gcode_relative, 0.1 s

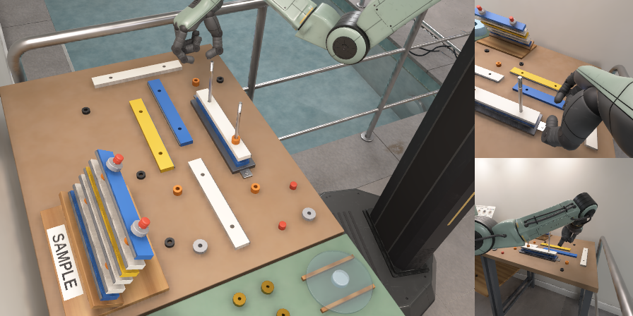R 575 -219 112, -9 35 -93, 97 24 0, 17, tips 22 31 128, 23 81 131, 8 52 89, -13 48 80. Base. Camera 733 692 812, -20 -63 -75, -98 20 9

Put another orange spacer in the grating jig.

G91 G1 X-0.5 Y-12.8 Z-21.1 A0.0 B0.0 C0.0 S17.1
